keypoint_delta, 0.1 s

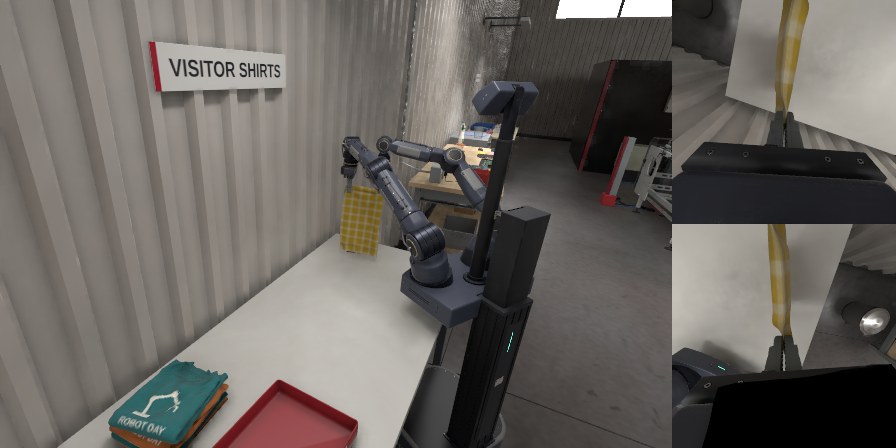R 235 521 1665, 1 100 0, 18 0 98, 3. L 87 531 1692, 0 100 0, -19 0 -98, 3. Base. Camera 889, 2 39 92, 100 -4 0

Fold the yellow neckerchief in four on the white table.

R501502497497500498499499507 L499503497502500507500499498 B500500500
